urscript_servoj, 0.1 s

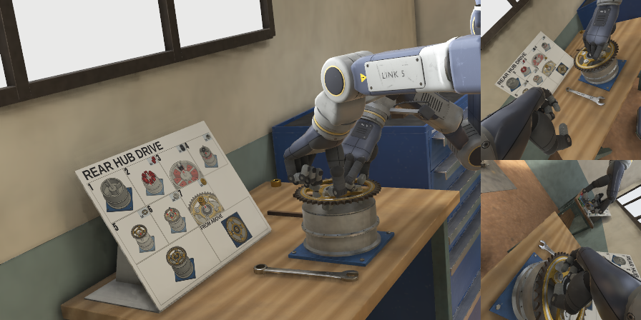R joints 46 24 -72 122 37 -87 -35, 384 -41 130, 26 -7 -96, 25 97 0, 13, tips 17 27 106, 17 66 108, 7 43 74, -10 41 66, -21 39 59. L joints 83 94 -95 123 91 -47 -1, 394 220 202, 0 0 -100, -76 65 0, 15, tips 18 -26 106, 17 -68 108, 6 -43 74, -10 -40 66, -21 -39 60. Torso joints 620. Base. Camera 170 1263 544, 32 -92 -24, -95 -29 -12
servoj([0.7951, 0.4247, -1.2626, 2.1251, 0.6448, -1.5120, -0.6189]) # right
rq_move(222) # right
set_thumb([0.017, 0.027, 0.106]) # right
set_index([0.017, 0.066, 0.108]) # right
set_middle([0.007, 0.043, 0.074]) # right
set_ring([-0.010, 0.041, 0.066]) # right
set_little([-0.021, 0.039, 0.059]) # right
servoj([1.4475, 1.6370, -1.6529, 2.1407, 1.5943, -0.8190, -0.0195]) # left
rq_move(216) # left
set_thumb([0.018, -0.026, 0.106]) # left
set_index([0.017, -0.068, 0.108]) # left
set_middle([0.006, -0.043, 0.074]) # left
set_ring([-0.010, -0.040, 0.066]) # left
set_little([-0.021, -0.039, 0.060]) # left
set_torso([0.620])
set_base([0.000, 0.000, 0.0000])

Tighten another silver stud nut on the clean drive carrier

servoj([0.7948, 0.4250, -1.2625, 2.1239, 0.6447, -1.5115, -0.6190]) # right
set_index([0.017, 0.067, 0.108]) # right
set_ring([-0.010, 0.040, 0.065]) # right
set_little([-0.021, 0.039, 0.060]) # right
servoj([1.4461, 1.6369, -1.6533, 2.1393, 1.5939, -0.8189, -0.0192]) # left
rq_move(215) # left
set_index([0.017, -0.068, 0.107]) # left
set_base([0.000, 0.000, 0.0003])
